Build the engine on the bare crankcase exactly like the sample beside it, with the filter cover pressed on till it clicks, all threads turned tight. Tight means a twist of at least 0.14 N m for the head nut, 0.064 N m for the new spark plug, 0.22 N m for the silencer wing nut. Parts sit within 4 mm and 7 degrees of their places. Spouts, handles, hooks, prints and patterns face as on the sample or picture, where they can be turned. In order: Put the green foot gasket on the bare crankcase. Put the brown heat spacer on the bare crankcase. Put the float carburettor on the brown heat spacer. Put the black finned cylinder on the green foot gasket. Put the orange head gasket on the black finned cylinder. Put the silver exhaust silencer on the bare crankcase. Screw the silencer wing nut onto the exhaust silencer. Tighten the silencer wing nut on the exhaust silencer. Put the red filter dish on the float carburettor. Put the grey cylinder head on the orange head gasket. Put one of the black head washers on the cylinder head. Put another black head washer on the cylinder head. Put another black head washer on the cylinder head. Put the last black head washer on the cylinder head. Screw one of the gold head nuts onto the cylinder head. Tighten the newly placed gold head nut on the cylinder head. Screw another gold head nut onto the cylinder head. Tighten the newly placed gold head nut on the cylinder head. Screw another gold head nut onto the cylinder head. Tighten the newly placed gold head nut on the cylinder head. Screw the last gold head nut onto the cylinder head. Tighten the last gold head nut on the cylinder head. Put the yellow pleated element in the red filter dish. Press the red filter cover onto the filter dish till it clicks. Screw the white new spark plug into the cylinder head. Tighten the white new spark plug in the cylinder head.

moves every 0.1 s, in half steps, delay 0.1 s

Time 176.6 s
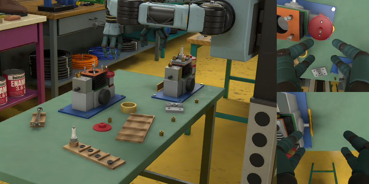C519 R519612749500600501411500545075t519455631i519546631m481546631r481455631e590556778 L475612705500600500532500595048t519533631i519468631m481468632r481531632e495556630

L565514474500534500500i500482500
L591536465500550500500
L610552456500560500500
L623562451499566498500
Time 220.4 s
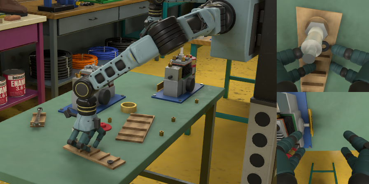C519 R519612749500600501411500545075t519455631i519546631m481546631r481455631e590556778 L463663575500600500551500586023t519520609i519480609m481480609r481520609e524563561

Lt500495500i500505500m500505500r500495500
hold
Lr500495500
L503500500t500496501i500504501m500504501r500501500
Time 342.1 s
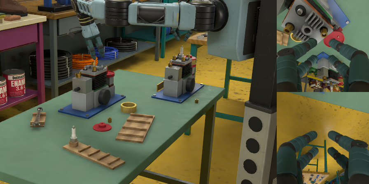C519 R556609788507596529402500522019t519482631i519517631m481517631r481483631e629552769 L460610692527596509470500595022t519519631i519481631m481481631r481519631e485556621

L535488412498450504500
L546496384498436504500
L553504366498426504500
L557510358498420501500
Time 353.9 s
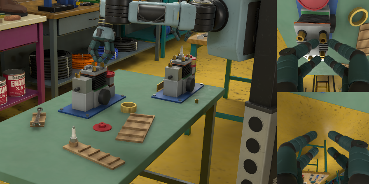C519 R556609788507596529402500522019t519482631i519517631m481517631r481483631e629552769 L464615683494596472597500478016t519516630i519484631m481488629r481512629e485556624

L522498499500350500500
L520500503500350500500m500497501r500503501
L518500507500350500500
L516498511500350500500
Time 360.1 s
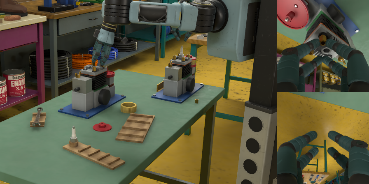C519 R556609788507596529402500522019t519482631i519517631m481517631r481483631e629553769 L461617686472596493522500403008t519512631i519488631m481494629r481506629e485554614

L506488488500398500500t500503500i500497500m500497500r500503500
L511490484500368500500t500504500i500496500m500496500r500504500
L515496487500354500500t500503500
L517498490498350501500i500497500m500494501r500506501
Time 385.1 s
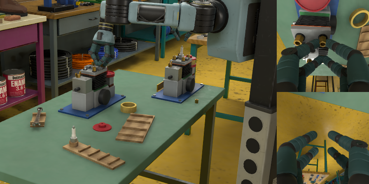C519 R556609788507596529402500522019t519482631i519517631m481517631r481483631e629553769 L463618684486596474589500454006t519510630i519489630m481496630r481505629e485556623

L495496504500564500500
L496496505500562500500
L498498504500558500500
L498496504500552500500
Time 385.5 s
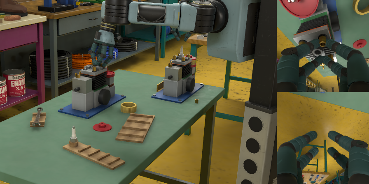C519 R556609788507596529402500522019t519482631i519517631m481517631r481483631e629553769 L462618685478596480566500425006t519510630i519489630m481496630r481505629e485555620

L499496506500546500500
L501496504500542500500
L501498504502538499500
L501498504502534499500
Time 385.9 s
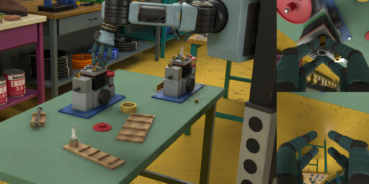C519 R556609788507596529402500522019t519482631i519517631m481517631r481483631e629553769 L462618685473596487544500410006t520510630i519488630m481496630r481505629e485555617

L502496503500530500500
L502496503500522500500
Lt498469480i501545461
hold
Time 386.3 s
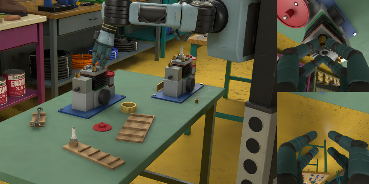C519 R556609788507596529402500522019t519482631i519517631m481517631r481483631e629553769 L461618686472596491529500404006t520510630i519488630m481496630r481505629e485555615

hold
hold
Lt499483492i501527485m500524484r500476485
Lt501500500i500500499m500499500r500499500
Lt500502500i500498500m500498500r500502500
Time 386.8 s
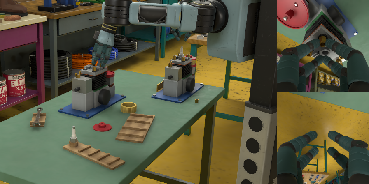C519 R556609788507596529402500522019t519482631i519517631m481517631r481483631e629553769 L461618686472596492528500404006t520510630i519488631m481495630r481505629e485555615

Lt500504500i500496500m500496500r500504500
Lt499504500i500496500m500497500r500504500
hold
Lt500503500i500499500r500502500
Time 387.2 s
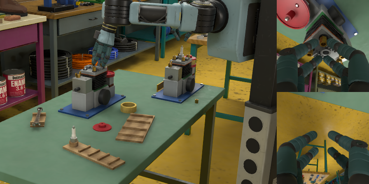C519 R556609788507596529403500522019t519482631i519517631m481517631r481483631e629553769 L462618687472596492528500404014t520514630i519484631m481491630r481509630e485555615

hold
L500494497
L502482496t500503501i500501500
L502470496
L503464498t499500501m500494500r500505500
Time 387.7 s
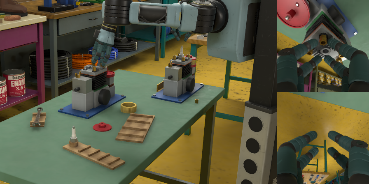C519 R556609788507596529402500522019t519482631i519517631m481517631r481483631e629553769 L461616686472596492528500404017t520517630i519483631m481490630r481510630e485555615

L502468499i500499500r500506501
Lt499500501m500494501r500506501
hold
Lm500497500
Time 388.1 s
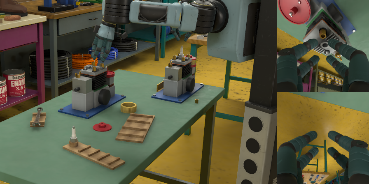C519 R556609788507596529402500522019t519482631i519517631m481517631r481483631e629553769 L461612686472596492528500404018t519517631i519483631m481484631r481516631e485553614

Lm500498500
hold
L504496499t500502500i500498500m500497500r500503500
L510488500500498500500e501488504
L521480502500494500500
L552474504502488499500
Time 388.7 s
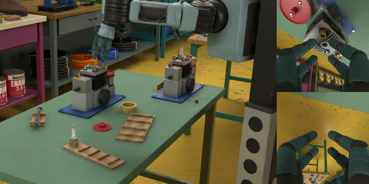C519 R556609788507596529402500522019t519482631i519517631m481517631r481483631e629553769 L463610686472596492529500404022t519519631i519481631m481481631r481519631e485552615

L586476509502480499500
L621480513503472498500
L643484516500466497500
L658486515500462497500
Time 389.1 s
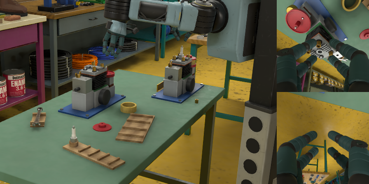C519 R556609788507596529403500522019t519482631i519517631m481517631r481483631e629553769 L477607688474596490540501408022t519519631i519481631m481480631r481519631e485551616

L662488517500460497500
L663490516500460497500
L663490516500460497500
L665494515500460497500e522492601
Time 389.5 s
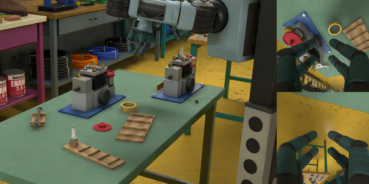C519 R556609788507596529403500522019t519482631i519517631m481517631r481483631e629553769 L503605690477596485559501419022t519519631i519481631m481480631r481519631e486549626

L666498516500460497500e533470605
L663510516499460498500e542474611
L661524516499460498500e550488612
L655544515498462497500e558512612
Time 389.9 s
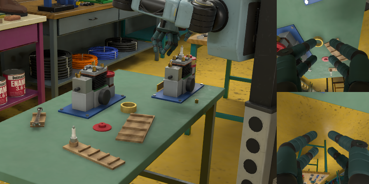C519 R556609788507596529403500522019t519482631i519517631m481517631r481483631e629553769 L530606693481596480576501435022t519519631i519481631m481480631r481519631e491546643

L647566514499464498500
L633592511499468498500
L614612510499472498500
L589632506499478498500
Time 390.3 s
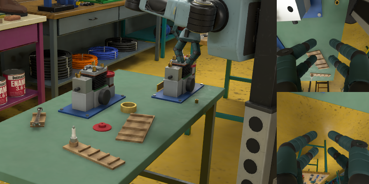C519 R556609788507596529403500522019t519482631i519517631m481517631r481483631e629553769 L554617695485596475587501451022t519519631i519481631m481480631r481519631e501549662

L566642506502484499500
L544640502502488499500e539588529
L527628500e529578516
L515598497e519562506
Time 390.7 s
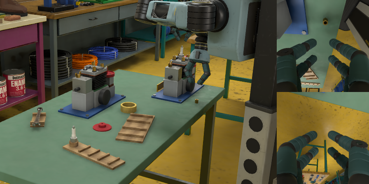C519 R556609788507596529402500522019t519482631i519517631m481517631r481483631e629553769 L565640696488595472592500460022t519519631i519481631m481480631r481519631e510562671

L506570498
L503538498
hold
hold
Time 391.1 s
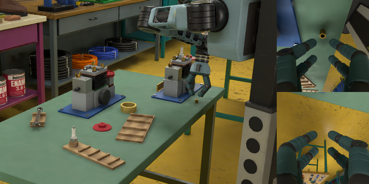C519 R556609788507596529402500522019t519482631i519517631m481517631r481483631e629553769 L566651696488595473592500460022t519519631i519481631m481480631r481519631e513570672

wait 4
L498500497
hold
hold
hold
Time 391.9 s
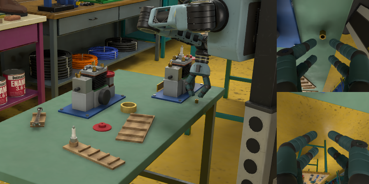C519 R556609788507596529402500522019t519482631i519517631m481517631r481483631e629553769 L566652696488596473592500460022t519519631i519481631m481480631r481519631e513571672

L498506497500502500500
L496512495500506500500
L496522495
L499528496
L500526497501502502500
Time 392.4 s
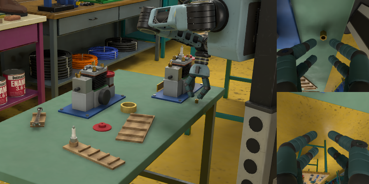C519 R556609788507596529402500522019t519482631i519517631m481517631r481483631e629553769 L565654696488596473591500458022t519519631i519481631m481480631r481519631e514572672

L500522497
hold
hold
hold
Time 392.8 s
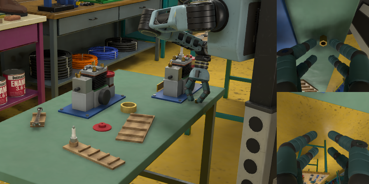C519 R556609788507596529402500522019t519482631i519517631m481517631r481483631e629553769 L565658696487596473591501458022t519519631i519481631m481480631r481519631e514573672

L499500498
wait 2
Lt500494500i500505500m500504500r500496500
hold
Lm500504500r500496500
Lt500496500i500505500m500504500r500496500
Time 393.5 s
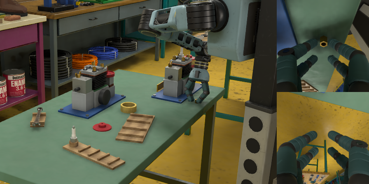C519 R556609788507596529402500522019t519482631i519517631m481517631r481483631e629553769 L565658696487596474591501458016t519515631i519484631m481482631r481517631e514573672

Li500504500m500504500r500496500
Lt500499500i500501500m500504500r500496500
Lt500497498i500504498m500503499r500498499
Lt500493497i500509496m500506497r500494497
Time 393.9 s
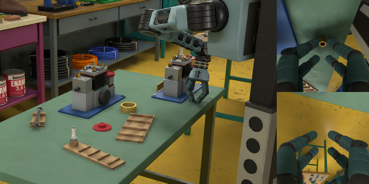C519 R556609788507596529402500522019t519482631i519517631m481517631r481483631e629553769 L565658696487596474591501458011t519513632i519486631m481487631r481513631e514573672

Lt500491496i500514494m500510495r500490495
hold
L500492497
L500482497t500492497
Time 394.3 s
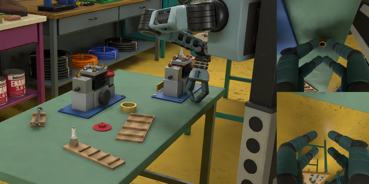C519 R556609788507596529402500522019t519482631i519517631m481517631r481483631e629553769 L565658696487596474591501458008t519511631i519487631m481493628r481506628e514573672

L500458497
L498430497500498500500
L492398496501490502500
L482372496504482505500
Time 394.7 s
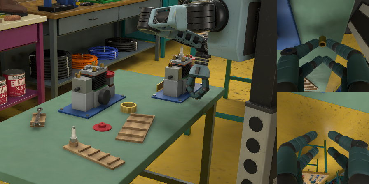C519 R556609788507596529402500522019t519482631i519517631m481517631r481483631e629553769 L565652696487596474591501458008t519511631i519487631m481493628r481506628e513570672

L468356494507466510500
L450352490512448516500
L431358487515426521500
L410372482522404526500
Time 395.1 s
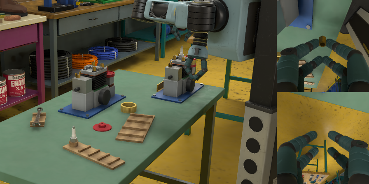C519 R556609788507596529402500522019t519482631i519517631m481517631r481483631e629553769 L561630696487596476596506474008t519511631i519487631m481493628r481506628e506558668

L393394480526388528500
L383418479529376529500
L377442479530370527500
L376460480532368526500
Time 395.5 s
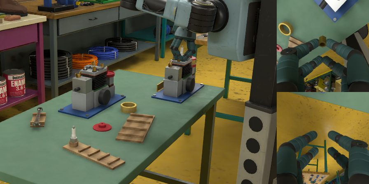C519 R556609788507596529402500522019t519482631i519517631m481517631r481483631e629553769 L544611693486597482592520534008t519511631i519487631m481493628r481506628e495546653

L376474480532366523500e466478393
L377486479533366521500
L376494480534366519500
L376498480535366517500
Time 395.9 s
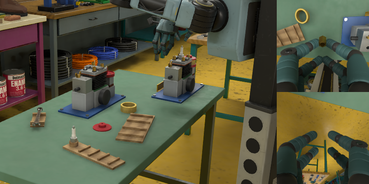C519 R556609788507596529402500522019t519482631i519517631m481517631r481483631e629552769 L521605691484598490531514594008t519511631i519487631m481493628r481506628e488542630

L375500478535366514500
L375500478537366513500
L375502478537366510500e499514421
L376502480538366507500e502514429
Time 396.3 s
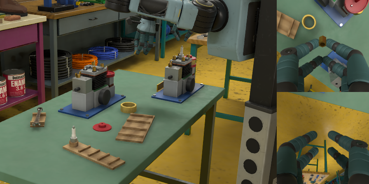C519 R556609788507596529402500522019t519482631i519517631m481517631r481483631e629552769 L503605688482598497464497593008t519511631i519487631m481493628r481506628e486544619

L376500480538366504500e504514442
L376500480540366503500e505518446
L376500480540368500500e506518454
L375502478542368496500e506516461
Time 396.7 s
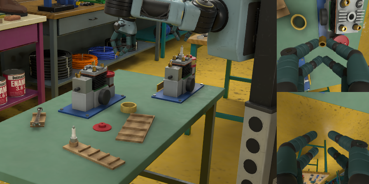C519 R556609788507596529402500522019t519482631i519517631m481517631r481483631e629553769 L482606686480598504410480540008t519511631i519487631m481493628r481506628e486547608

L376502480542368494500
L377506479544368492500
L384514481541376492500
L394528481537388490500
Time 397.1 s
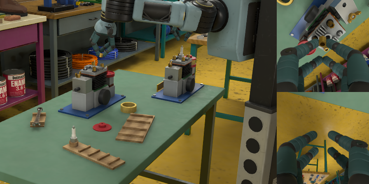C519 R556609788507596529402500522019t519482631i519517631m481517631r481483631e629553769 L461606683478597511409484462008t519511631i519487631m481493628r481506628e487550602

L419538485528414491500
L450542490519446496500
L476534495
hold
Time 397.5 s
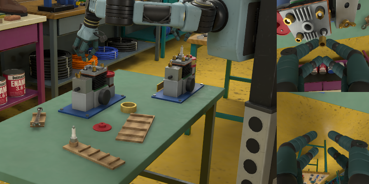C519 R556609788507596529402500522019t519482631i519517631m481517631r481483631e629553769 L446612681476596516443500418008t519511631i519487631m481493628r481506628e487553601

hold
hold
hold
hold
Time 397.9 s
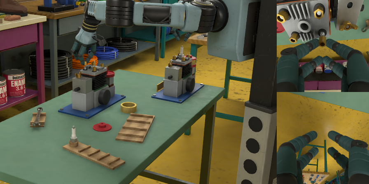C519 R556609788507596529402500522019t519482631i519517631m481517631r481483631e629553769 L445614681475595517444500417008t519511631i519487631m481493628r481506628e487554601

hold
L504498499
L506498501
hold
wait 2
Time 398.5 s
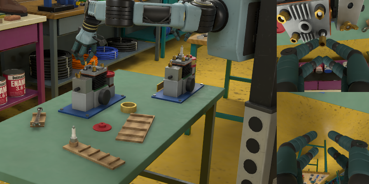C519 R556609788507596529402500522019t519482631i519517631m481517631r481483631e629553769 L445614681475595517444500417008t519511631i519487631m481493628r481506628e487554601

L502500499500500497500
L500504497
L500508497
L503512498502500499500
L503514498
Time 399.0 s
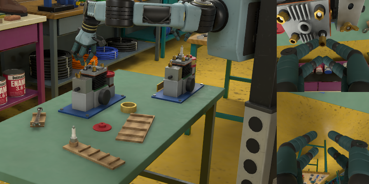C519 R556609788507596529402500522019t519482631i519517631m481517631r481483631e629553769 L445615681477596517444501417008t519511631i519487631m481493628r481506628e487554601

L503512498
L502508499
hold
hold
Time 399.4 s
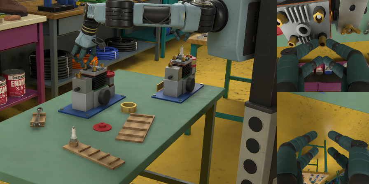C519 R556609788507596529402500522019t519482631i519517631m481517631r481483631e629553769 L445617681477596518444502417008t519511630i519487631m481493628r481506628e487554601

hold
L506500505500548500500t500493498i500514494
L510500510500598500500e502500496
L514498512500634500500
L517498510500646500500
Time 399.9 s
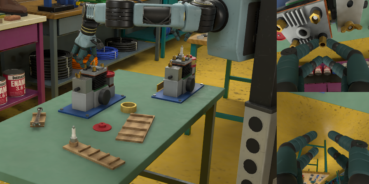C519 R556609788507596529402500522019t519482631i519517631m481517631r481483631e629553769 L446617682484596523421502439008t519512631i519488630m481493628r481506628e487555600

L519500506501650502500
L521500502501652502500
L520500497503652500500
L521500495502652499500
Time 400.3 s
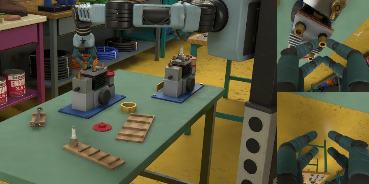C519 R556609788507596529402500522019t519482631i519517631m481517631r481483631e629553769 L449617683504596528400502509008t519512631i519488630m481493628r481506628e486556603

L520500490502650499500
L518500487500652500500e491502572
L513500483501652502500e495500571
L511498482501652502500e497496570
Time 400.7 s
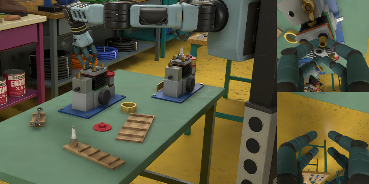C519 R556609788507595529402500522019t519482631i519517631m481517631r481483631e629552769 L452617682525596515443502582008t519512631i519488630m481493628r481506628e485557612

L507500480500650500500e501496562
L503500480498650501500
L497500480498652501500
L494498482498652501500
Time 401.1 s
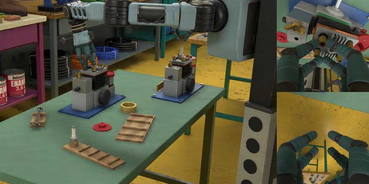C519 R556609788507595529402500522019t519482631i519517631m481517631r481483631e629553769 L453617678527596492526501597008t519512631i519488630m481493628r481506628e485557622

L491500484498652501500
L488500487498652501500
L484498489498652501500
L482498493498652501500
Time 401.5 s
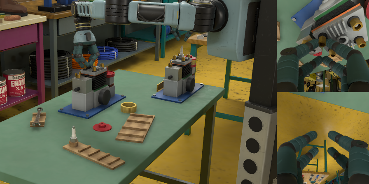C519 R556609788507596529402500522019t519482631i519517631m481517631r481483631e629553769 L450617675508596473595501532008t519511631i519487631m481493628r481506628e485555623

L482500499498652501500e501484467
L482500503498652501500
L486498508500650500500
L488498511500642500500
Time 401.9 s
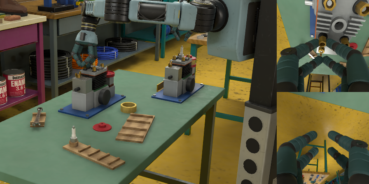C519 R556609788507596529403500522019t519482631i519517631m481517631r481483631e629552769 L447617675483596477585502447008t519511631i519487631m481493628r481506628e485553616

L494500509500602500500
L499500506498556501500
hold
hold
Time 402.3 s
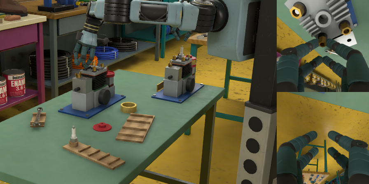C519 R556609788507596529402500522019t519482631i519517631m481517631r481483631e629552769 L445617677474596489545502411008t519511631i519487631m481493628r481506628e485553612

hold
hold
L503492498500494500500t500496498i500507497m500502499r500498499
L504488499497480500500t500501500i500501500m500499500r500499500
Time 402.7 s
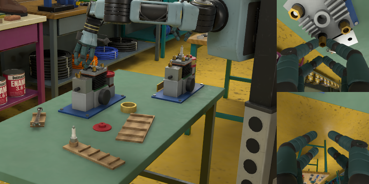C519 R556609788507596529402500522019t519482631i519517631m481517631r481483631e629552769 L445617677473596489544501410008t519511631i519487631m481493628r481506628e485553611

L506482495497440500500t500502500i500498500m500498500r500502500
L508480491499398498500t500504500i500496500m500496500r500504500
L514484489500368500500m500498500r500503500
L517492490500356500500i500498500
